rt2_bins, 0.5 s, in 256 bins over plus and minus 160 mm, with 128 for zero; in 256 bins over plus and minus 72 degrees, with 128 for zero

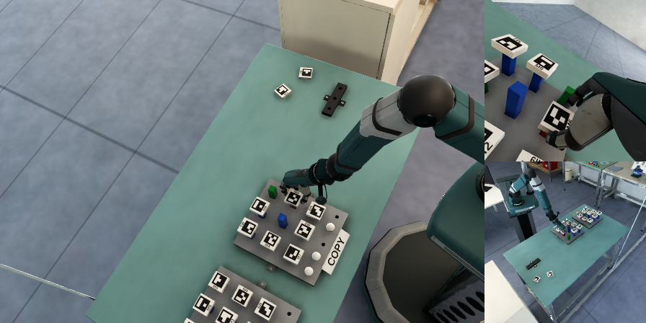R 482 316 87, -7 23 -97, 96 28 0, 27, tips 15 18 125, 15 74 126, 7 44 63. Base. Camera 101 644 1322, 42 -22 -88, -68 -72 -15

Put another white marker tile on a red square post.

0 129 129 116 128 129 127 224 128 128 128 128 128 128 128 128 128 128 128 128
